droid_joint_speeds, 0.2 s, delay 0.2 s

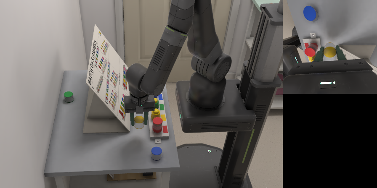R joints -38 31 119 0 30 125, 350 147 83, 0 0 -100, 100 6 0, 39. Torso joints 469. Base. Camera 385 1047 1013, -4 -75 -66, -100 5 0

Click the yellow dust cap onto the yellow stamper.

[0.16, -0.29, 0.42, -0.02, -0.12, -0.36, 0.74, 0.000, 0.000, 0.000, 0.00]
